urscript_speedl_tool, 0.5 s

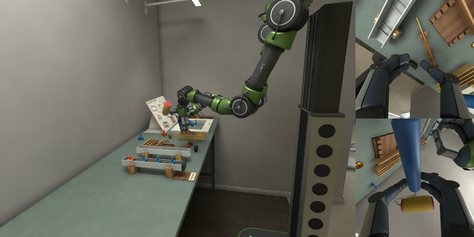R 21 315 1396, -76 27 -59, 26 -72 -65, 22, tips 0 -21 144, 12 18 146, -12 18 146. L 16 351 1218, 1 100 0, -35 0 94, 21, tips 0 20 145, 12 -19 147, -12 -19 146. Base. Camera 507, -1 23 97, 100 4 0

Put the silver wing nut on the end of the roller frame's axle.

speedl(in_tool([0.000, -0.001, 0.000, 0.00, 0.00, 0.00]), a=5) # right
rq_move(241) # right
set_thumb([0.000, 0.000, 0.000]) # right
set_index([0.000, 0.000, 0.000]) # right
set_middle([0.000, 0.000, 0.000]) # right
speedl(in_tool([0.000, 0.001, 0.000, 0.00, 0.00, 0.00]), a=5) # left
rq_move(211) # left
set_thumb([0.000, 0.000, 0.000]) # left
set_index([0.000, 0.000, 0.000]) # left
set_middle([0.000, 0.000, 0.000]) # left
set_base([0.014, -0.290, -0.002])
